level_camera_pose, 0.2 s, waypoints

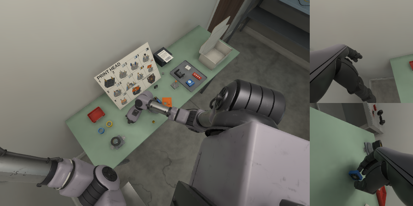R -162 882 249, -44 88 16, -34 1 -94, 24, tips 15 27 124, 22 66 126, 5 66 125, -11 40 66, -27 38 59. L -465 415 -7, 0 100 0, 92 0 -40, 96, tips 15 12 123, 26 -105 124, 5 -106 125, -16 -106 122, -40 -102 103. Base. Head -66 68. Camera 1764, 0 93 38, 100 0 0
R459720312456588516466501406024t500500500i500500500m500500500r500500500l500500500 L384604248500600500592500460096t500500500i500500500m500500500r500500500l500500500 B500500500 E500500

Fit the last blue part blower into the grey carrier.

R460721312455588516467500406024 E501500
